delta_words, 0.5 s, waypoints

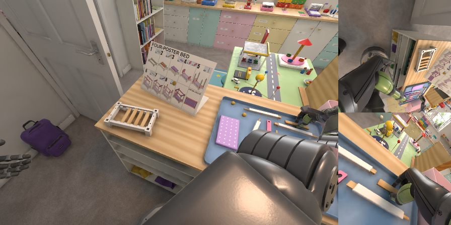R 681 600 434, 0 100 0, 39 0 92, 7, tips 16 30 124, 16 61 125, 7 44 72, -10 41 63, -21 39 57. L -445 376 173, 90 18 40, 21 -98 -5, 96, tips 15 12 123, 21 -106 124, 4 -106 125, -13 -107 122, -28 -104 102. Base. Head -37 49. Camera 618, 0 76 65, 100 0 0

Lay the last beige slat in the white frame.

R left 2 up 17 near 1 tipaway 0 close 7t501510498i502489497m500500494r500500495l500500496 L right 0 B500500500
